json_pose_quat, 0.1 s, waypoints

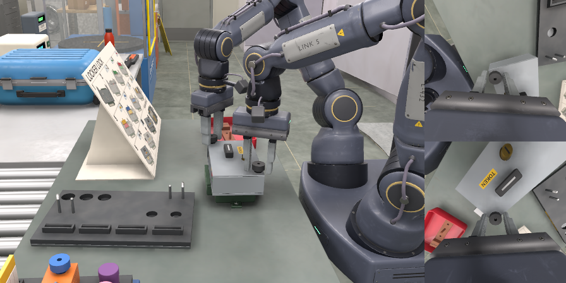R 413 -93 104, 0 0 -100, 66 75 0, 36. L 330 71 103, 0 0 -100, 92 -38 0, 36. Base. Camera 515 888 505, -10 -92 -39, -100 10 2
{"right": {"position": [0.413, -0.093, 0.104], "rotation": [0.000, -0.355, -0.935, 0.000], "gripper": 0.036}, "left": {"position": [0.330, 0.071, 0.103], "rotation": [0.002, 0.832, 0.555, 0.001], "gripper": 0.036}, "base": [0.000, 0.000, 0.000]}

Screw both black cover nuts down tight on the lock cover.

{"right": {"position": [0.413, -0.092, 0.104], "rotation": [0.000, -0.221, -0.975, 0.000]}, "left": {"rotation": [0.000, 0.746, 0.666, 0.001]}}
